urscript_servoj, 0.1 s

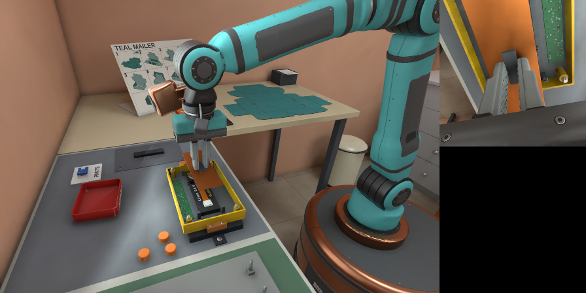R joints -38 11 95 0 74 89, 609 434 79, 0 0 -100, 77 63 0, 13. Base. Camera 414 875 395, 28 -83 -49, -94 -33 2
servoj([-0.6688, 0.1908, 1.6628, 0.0004, 1.2872, 1.5537])
rq_move(225)
set_base([0.000, 0.000, 0.0000])

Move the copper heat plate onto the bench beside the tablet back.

servoj([-0.5811, 0.1666, 1.6586, 0.0000, 1.3159, 1.4676])
rq_move(255)
set_base([0.000, 0.000, 0.0001])
